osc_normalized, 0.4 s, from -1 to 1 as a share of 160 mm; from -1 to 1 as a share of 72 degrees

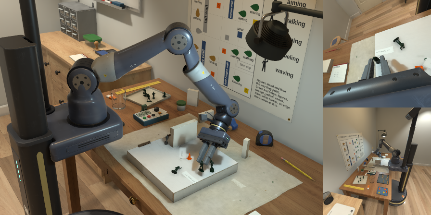R 325 -372 102, -73 -24 -64, -14 97 -19, 19. Base. Camera -451 -1126 861, 54 71 -45, 80 -60 2

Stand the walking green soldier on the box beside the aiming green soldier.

[0.003, 0.002, -0.099, 0.000, 0.007, -0.021, 0.67, 0.000, 0.000, 0.000]
